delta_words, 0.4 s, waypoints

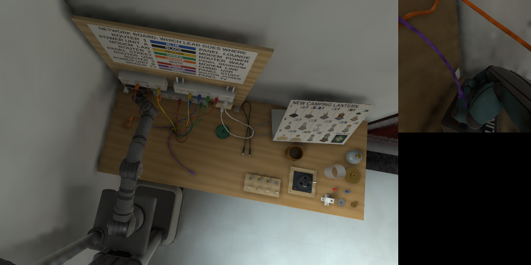R -318 1287 464, 12 75 65, -98 0 18, 2, tips 16 27 91, 15 47 92, 5 38 53. Base. Camera 1356, 1 98 19, 100 -1 0

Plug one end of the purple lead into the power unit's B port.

R right 1 up 3 away 4 tipaway 0 close 2t499510496i502491495m500500500 B500500500
